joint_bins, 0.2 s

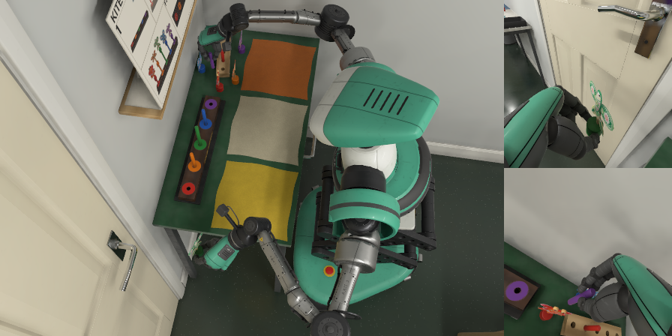R joints 81 69 -49 100 67 -77 29, 599 -368 937, 0 0 -100, 100 -6 0, 3, tips 15 37 124, 24 55 126, 6 55 126, -10 41 58, -21 41 52. L joints 92 83 -83 139 33 -84 141, 516 304 883, 58 -22 -78, -37 -93 -1, 10, tips 15 -29 124, 16 -65 125, 6 -45 62, -10 -43 56, -22 -42 51. Torso joints 148. Base. Camera 278 706 2293, 8 -44 -89, -99 -14 -2

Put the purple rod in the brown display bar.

129 118 127 138 119 123 141 0 128 128 128 128 128 128 128 128 128 128 128 128 128 128 128 128 128 128 128 128 128 128 0 128 128 128 128 128 128 128 128 128 128 128 128 128 128 128 128 128 128 128
